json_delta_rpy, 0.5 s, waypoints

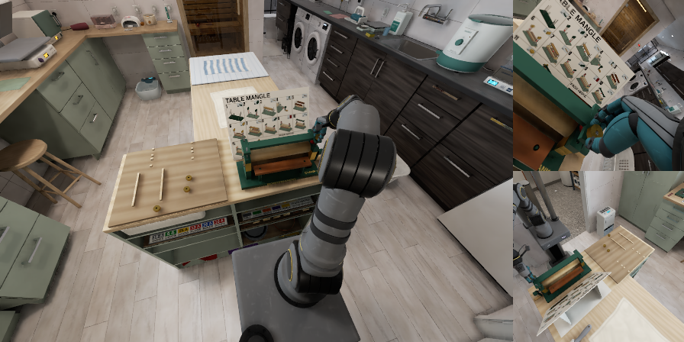R 491 -224 212, 0 0 -100, 99 -14 0, 18, tips 10 23 104, 19 52 105, 2 55 105. Base. Head -13 52. Camera 13 142 685, 60 -14 -79, -23 -97 0

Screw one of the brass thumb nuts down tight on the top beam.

{"arm": {"position": {"x": -0.3, "y": -0.6, "z": 0.0}, "rotation": {"roll": 0.0, "pitch": 0.0, "yaw": -0.6}, "grip": 0.33, "thumb": {"thumb_x": 0.8, "thumb_y": -6.2, "thumb_z": 0.0}, "index": {"index_x": 0.0, "index_y": 7.0, "index_z": 0.2}, "middle": {"middle_x": -0.1, "middle_y": 6.6, "middle_z": 0.2}}, "base": {"forward": 0.0, "left": 0.1, "turn_left": 0.0}, "head": {"pan": -0.1, "tilt": 0.0}}
